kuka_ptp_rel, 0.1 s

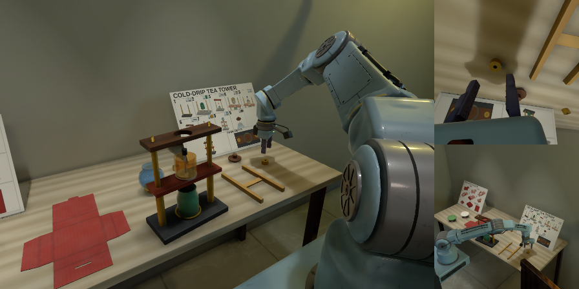R joints 47 71 38 66 -63 66 -50, 628 -321 73, 0 0 -100, -46 89 0, 49. Torso joints 558. Camera -17 282 477, 78 -48 -40, -52 -85 -1

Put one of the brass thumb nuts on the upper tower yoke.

PTP_REL {A1 -0.09, A2 0.61, A3 -0.08, A4 -0.80, A5 0.00, A6 0.18, A7 -1.13}
